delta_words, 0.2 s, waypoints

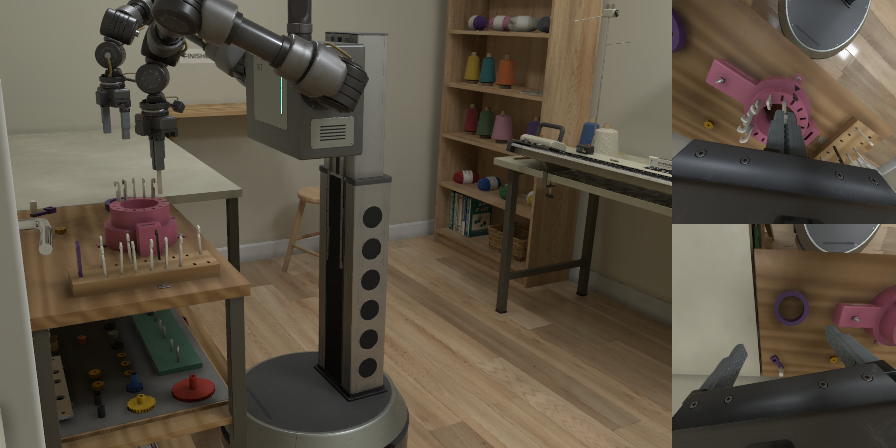R -605 311 1897, 0 100 0, 66 0 -75, 110. L -426 348 1638, 0 100 0, 75 0 -66, 3. Base. Camera 531, 0 29 96, 100 -2 0

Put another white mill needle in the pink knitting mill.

R right 1 near 1 tipright 1 L left 3 down 4 away 2 tipaway 0 close 3 B501500500
